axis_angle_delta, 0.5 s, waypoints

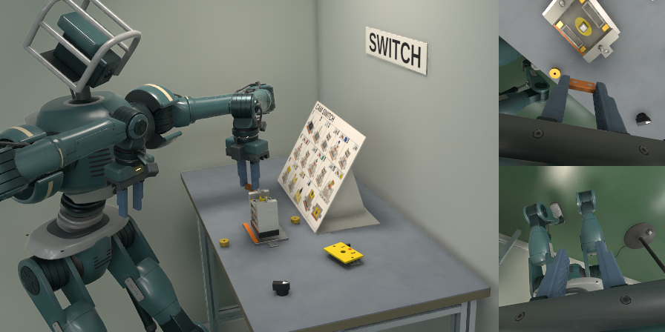R 276 -120 1023, -17 -1 -99, 0 -100 1, 33. L 366 218 974, 0 0 -100, 99 -12 0, 30. Base. Camera 1269 -998 1586, -56 75 -35, 82 57 -7

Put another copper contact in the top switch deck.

right position: 0.0 0.0 0.0
left position: 0.7 7.1 -0.3; rotation: 0.00 0.01 -1.00 30.0; gripper: 0.0
base: 0.0 0.0 0.0
